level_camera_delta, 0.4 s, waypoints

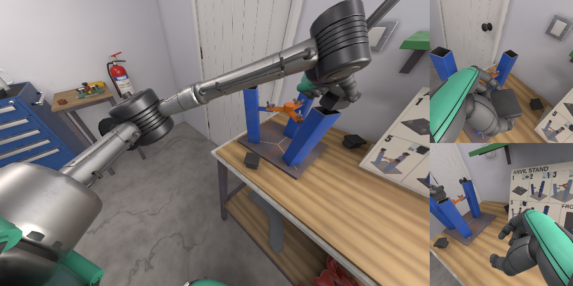R 460 224 25, -63 58 52, 57 -12 81, 18, tips 15 24 124, 15 70 125, 6 44 74, -10 40 66, -21 39 59. L 287 145 335, 76 64 12, 16 0 -99, 32, tips 14 -15 124, 14 -80 125, 7 -45 63, -10 -43 56, -22 -42 51. Base. Head 21 32. Camera 473, -4 65 76, 100 6 0

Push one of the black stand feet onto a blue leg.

R500500500t500500500i500500500m500501499r500500500l500500500 L499504503500500500484t502476495i503524495m500500500r500500500l501501502 B500500500
